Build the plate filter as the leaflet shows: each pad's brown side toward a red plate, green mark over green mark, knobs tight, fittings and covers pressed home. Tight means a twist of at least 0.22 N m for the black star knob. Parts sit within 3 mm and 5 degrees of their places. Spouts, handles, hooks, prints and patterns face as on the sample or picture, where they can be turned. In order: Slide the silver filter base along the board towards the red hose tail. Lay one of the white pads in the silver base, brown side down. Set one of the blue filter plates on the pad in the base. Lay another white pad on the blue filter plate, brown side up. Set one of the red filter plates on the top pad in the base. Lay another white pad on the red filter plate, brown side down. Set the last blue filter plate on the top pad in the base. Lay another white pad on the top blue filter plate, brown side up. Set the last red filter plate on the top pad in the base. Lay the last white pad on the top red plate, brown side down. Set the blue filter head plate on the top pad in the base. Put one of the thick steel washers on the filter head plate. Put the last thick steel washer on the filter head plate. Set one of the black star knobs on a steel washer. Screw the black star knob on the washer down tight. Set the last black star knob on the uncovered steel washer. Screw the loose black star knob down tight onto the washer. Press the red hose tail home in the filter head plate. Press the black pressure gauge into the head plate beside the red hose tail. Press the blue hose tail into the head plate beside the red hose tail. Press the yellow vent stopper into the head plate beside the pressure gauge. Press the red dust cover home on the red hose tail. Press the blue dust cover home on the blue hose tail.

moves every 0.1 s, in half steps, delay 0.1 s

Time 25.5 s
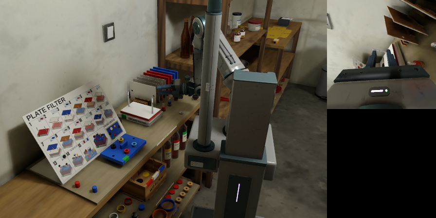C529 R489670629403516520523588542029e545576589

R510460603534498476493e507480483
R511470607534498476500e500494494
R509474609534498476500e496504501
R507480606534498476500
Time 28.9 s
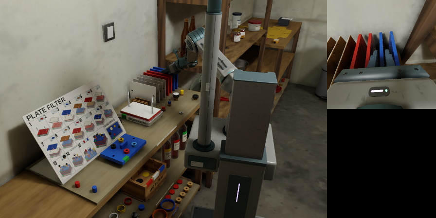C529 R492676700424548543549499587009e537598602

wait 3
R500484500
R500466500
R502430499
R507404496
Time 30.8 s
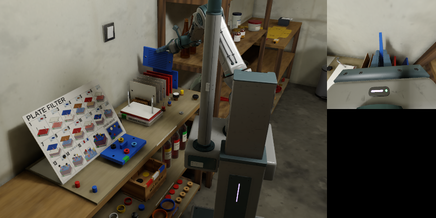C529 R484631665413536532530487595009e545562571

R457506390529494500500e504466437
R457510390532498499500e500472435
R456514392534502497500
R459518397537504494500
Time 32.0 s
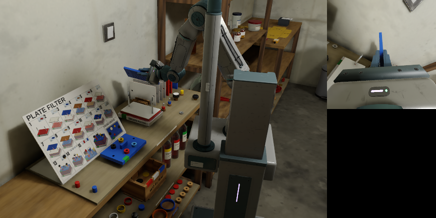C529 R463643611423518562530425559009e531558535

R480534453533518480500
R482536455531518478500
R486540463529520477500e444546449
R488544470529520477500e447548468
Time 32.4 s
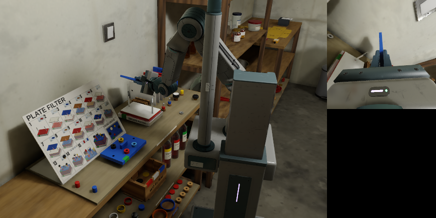C529 R459651601434514574523410538009e519566522

R490548476527520479500e450548486
R492546483523516479500e454546493
R497534489517512484500e467534499
R498522493510508488500e480522503
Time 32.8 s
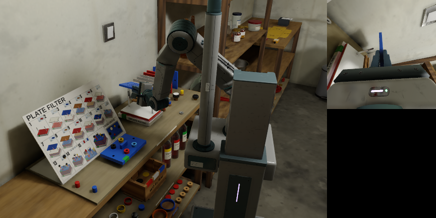C529 R457660596446509583513403519009e510575520

R501512498e491512504
R501502498502502499500e496504501
hold
hold
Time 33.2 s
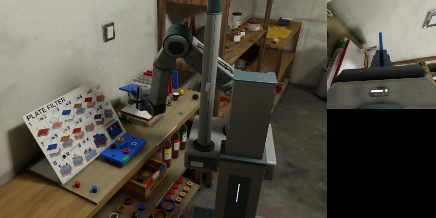C529 R457662596449508585510402516009e509576521

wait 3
R498508499
R496518501498500499500
R496526501
R498526499498498499500
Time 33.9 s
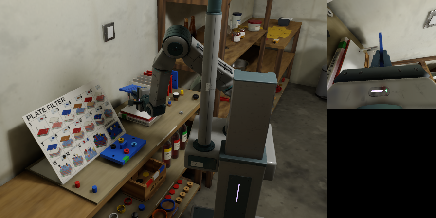C529 R457664596449509585510402517009e507578521

R501528498
R500530500
R500544500
R500560500
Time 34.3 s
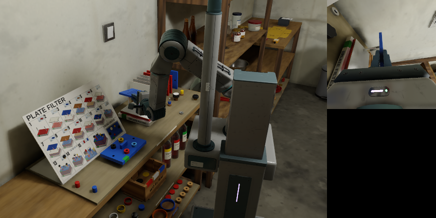C529 R457670596448510585510402517009e503584521

R500570500
R500566500
R502550499
R502532501
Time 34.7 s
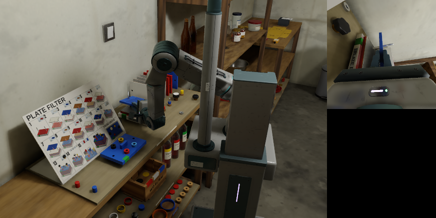C529 R456682596448510585510402517009e497593522

hold
R500506500500500500510
R500500500500500500509
hold
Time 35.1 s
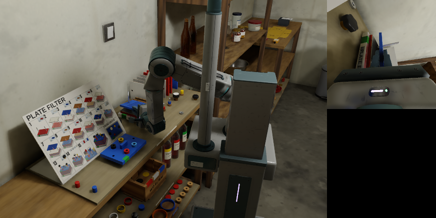C529 R456687596448510585510402517020e495597522

hold
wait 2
R501496488
R501494473
R501492459
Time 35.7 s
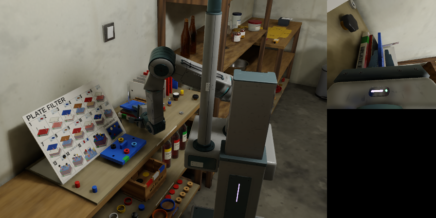C529 R457686595448510585510402517019e496597521

R501490454e511482484
R501482467497500503500e514474496
R501472488491498508500
R501458511486494513500
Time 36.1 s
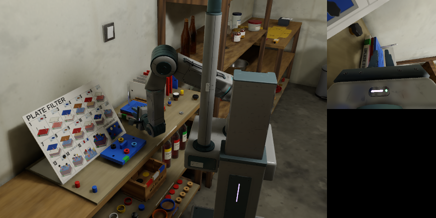C529 R457684587448510585511402519018e498592519

R502448523479492517500
R502444536473490521500
R504448545470490525500
R506456554470490525500
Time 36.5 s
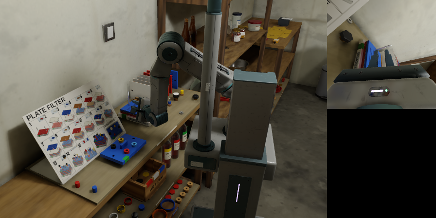C529 R457674592441516579521408534018e507579528

R507460556469492522500
R508466560467492522500
R507468564467494522500
R509472569465494519500
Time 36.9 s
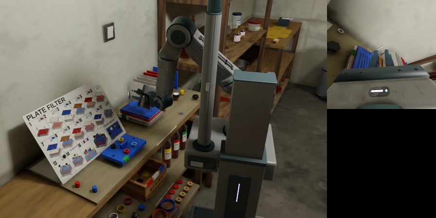C529 R458666604434523572532422554018e517569541

R507474571465494519500
R510478574463496519500
R508482575464496517500
R510486576464498517500
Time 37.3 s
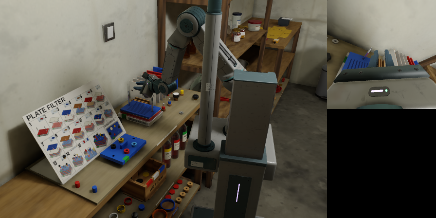C529 R460661618429530563539443572018e528564554

R509490577463500514500
R509496577461500514500
R510500576461502512500
R513508572462502510500
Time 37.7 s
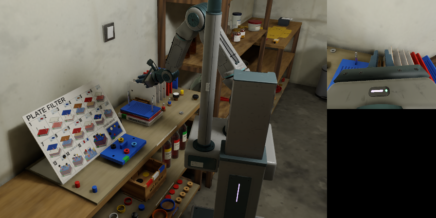C529 R461659634425538554544467584018e537564567

R510516567462504510500e534518562
R508526559464504509500
R506532543469506508500
R505528526478504504500
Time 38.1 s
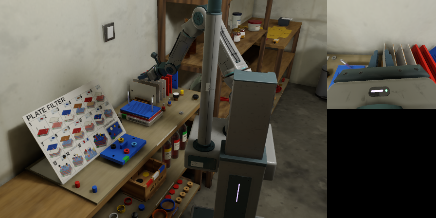C529 R463663647424546546547491588018e543568579

R502520513485502502500
R501510504
hold
hold
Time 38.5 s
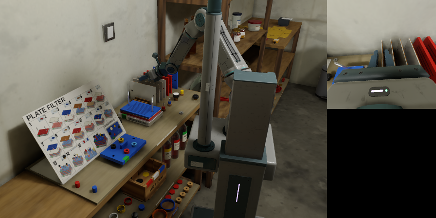C529 R463666650424549543549500587018e544570583

hold
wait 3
R500510500
R500520500500502500500
R500534500
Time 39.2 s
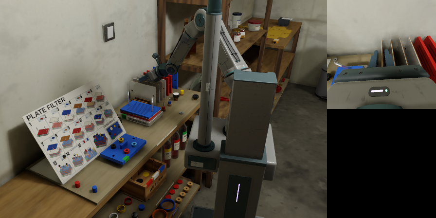C529 R464668650424549543549500587018e543571583

R501540498
R502538499
R504528501
R502514501
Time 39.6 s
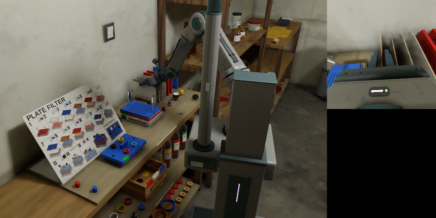C529 R464675650424549543549500587018e541575586

hold
hold
R500498500500500500482
hold
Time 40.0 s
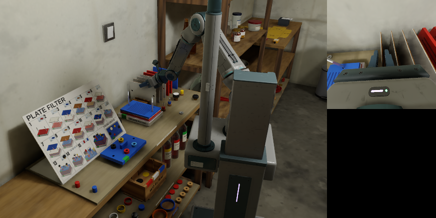C529 R464676650424549543549500587007e540576586

hold
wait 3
R502486501
R502466499
R505436497
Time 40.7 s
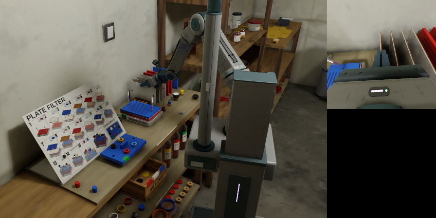C529 R464674650424549543549500587003e542574585

R508412494
R513402491
R516410488502498501500
R511430482506494500500
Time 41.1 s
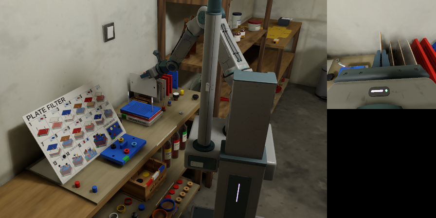C529 R466658649424549543550499587003e551564578

R505446474512490501500e513470460
R499460452522488502500e499472454
R494468432530484502500e490474447
R488480420535484500500
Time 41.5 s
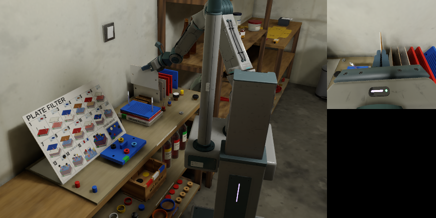C529 R467647641421544543544490589003e552558569

R484492416538486498500
R483502420539492494500
R485508427540496493500
R486512434540500491500
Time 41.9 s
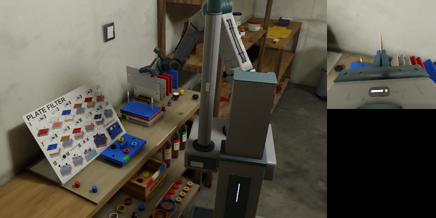C529 R464646625418534547536466587003e547556560

R487516438540502491500
R487518442539506486500
R490518447538508484500
R489520451538508484500
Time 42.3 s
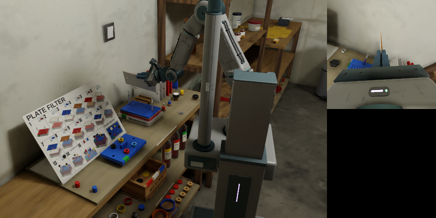C529 R461649613422526556534442574003e538557553

R490522455536510483500
R491522460535512481500
R491520460533514480500
R491522464533514478500
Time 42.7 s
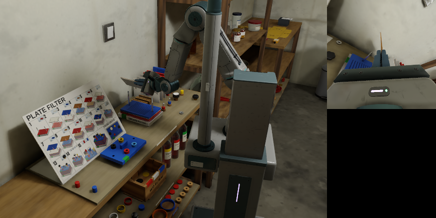C529 R459654604429520567530422555003e528562545

R492522469531514478500
R493524473531514478500
R494526477529516477500
R495528482527516477500
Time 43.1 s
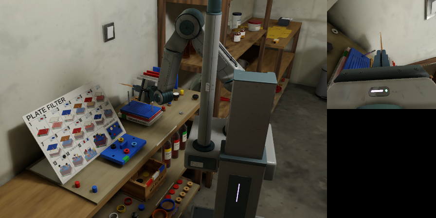C529 R458658598438514578522408534003e517568537

R496526486523514477500
R498518491517510484500
R499512496512508489500
hold
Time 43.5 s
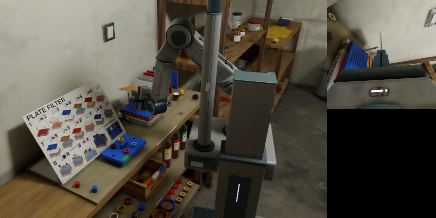C529 R457663595447510584511402518003e511574533

R500502500
hold
hold
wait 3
R499508502
